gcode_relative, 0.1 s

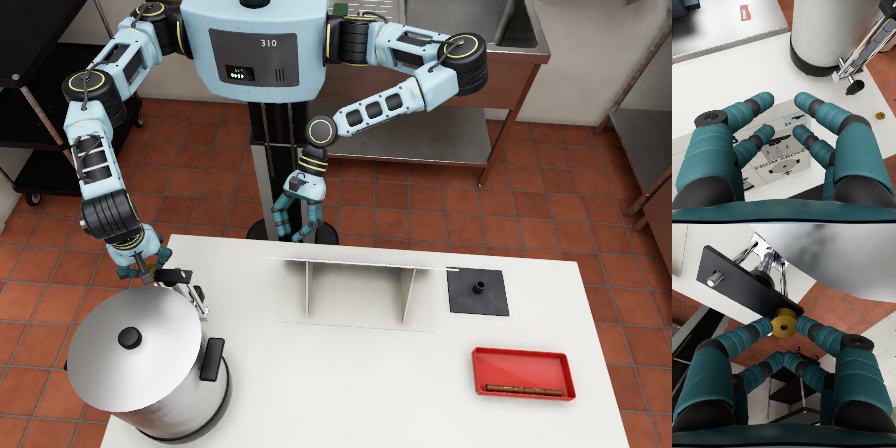R 584 -167 1201, -17 -12 -98, 58 -82 1, 17, tips 18 -16 130, 19 17 130, -19 4 126, -19 -5 126. L 491 117 1198, 66 -25 -71, -35 -94 1, 17, tips 19 17 131, 19 -17 131, -19 -17 131, -19 17 131. Base. Camera 1007 219 1984, -57 -1 -82, -5 100 3

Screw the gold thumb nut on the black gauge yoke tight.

T1 G91 G1 X0.9 Y3.6 Z-0.9 A-0.1 B-0.1 C-12.8 S2.1
T1 M100 (thumb) 0.0 -0.1 -1.0
T1 M100 (index) 0.0 -0.1 -1.0
T1 M100 (middle) 0.0 -1.0 -1.0
T1 M100 (ring) 0.0 1.0 -1.0
T2 G91 G1 X0.0 Y0.0 Z0.0 A0.0 B0.0 C0.0 S17.5
